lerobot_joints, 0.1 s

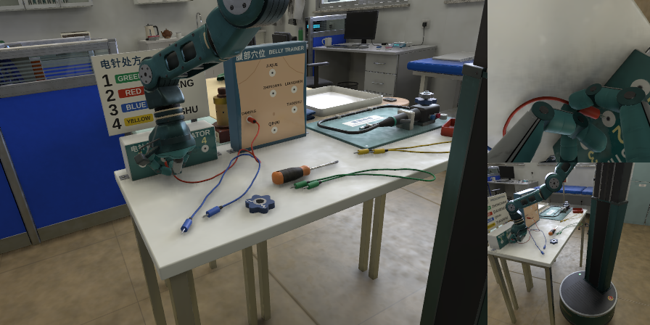R joints 29 32 38 7 -84 26, 486 -241 15, 23 -35 -91, 50 -76 42, 15, tips 0 29 103, 8 5 136, -8 4 136. Torso joints 814. Base. Camera 231 481 348, 11 -92 -39, -99 -8 -7
{"j1.pos": 28.8, "j2.pos": 31.8, "j3.pos": 38.1, "j4.pos": 7.0, "j5.pos": -83.6, "j6.pos": 26.1, "grip.pos": 10, "thumb_x.pos": 0.0, "thumb_y.pos": 28.6, "thumb_z.pos": 103.5, "index_x.pos": 8.2, "index_y.pos": 4.7, "index_z.pos": 136.1, "middle_x.pos": -7.7, "middle_y.pos": 4.5, "middle_z.pos": 136.0, "t1.pos": 814.5, "forward.pos": 0.0, "left.pos": 0.0, "turn_left.pos": 0.0}

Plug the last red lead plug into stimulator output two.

{"j1.pos": 29.3, "j2.pos": 33.7, "j3.pos": 34.5, "j4.pos": 6.9, "j5.pos": -82.0, "j6.pos": 25.4, "grip.pos": 0, "thumb_x.pos": 0.0, "thumb_y.pos": 28.5, "thumb_z.pos": 103.6, "index_x.pos": -2.1, "index_y.pos": -1.9, "index_z.pos": 127.4, "middle_x.pos": 2.3, "middle_y.pos": -1.0, "middle_z.pos": 128.3, "t1.pos": 814.5, "forward.pos": 0.2, "left.pos": 0.0, "turn_left.pos": 0.0}
